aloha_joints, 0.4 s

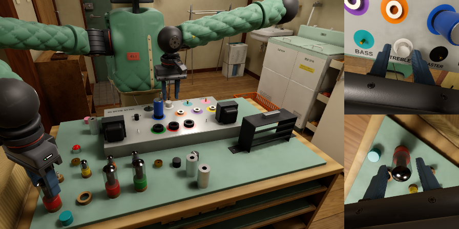R joints 113 41 -118 81 -72 81 -104, 915 -321 88, 1 0 -100, -67 -74 0, 48. L joints 115 37 -104 124 106 -80 83, 589 51 112, 0 0 -100, 0 -100 0, 36. Torso joints 489. Base. Camera 1303 -129 470, -83 22 -51, 25 97 0
[2.010, 0.644, -1.824, 2.172, 1.858, -1.392, 1.457, 0.33, 1.969, 0.711, -2.051, 1.410, -1.249, 1.407, -1.807, 0.44, 0.489, 0.000, 0.000, 0.000]

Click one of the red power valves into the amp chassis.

[2.041, 0.690, -1.808, 2.036, 1.912, -1.473, 1.284, 0.33, 1.966, 0.711, -2.051, 1.407, -1.248, 1.406, -1.809, 0.18, 0.489, 0.000, 0.000, 0.000]
